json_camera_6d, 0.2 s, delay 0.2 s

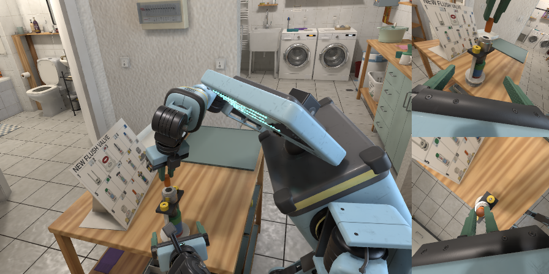R -119 113 816, -14 72 68, 82 -30 49, 19. L -78 258 740, -22 -15 96, 96 -18 19, 110. Base. Camera 1553, -6 -88 -47
{"right": {"position": [-0.119, 0.113, 0.816], "rotation": [-0.557, -0.629, 0.542, 0.818, -0.302, 0.489], "gripper": 0.019}, "left": {"position": [-0.078, 0.258, 0.740], "rotation": [-0.144, -0.972, -0.186, 0.965, -0.180, 0.192], "gripper": 0.110}, "base": [0.000, 0.000, 0.000]}

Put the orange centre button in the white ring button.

{"right": {"position": [-0.117, 0.121, 0.820], "rotation": [-0.556, -0.630, 0.542, 0.819, -0.303, 0.488], "gripper": 0.008}, "left": {"position": [-0.078, 0.258, 0.740], "rotation": [-0.144, -0.972, -0.186, 0.965, -0.180, 0.192], "gripper": 0.110}, "base": [0.000, 0.000, 0.000]}
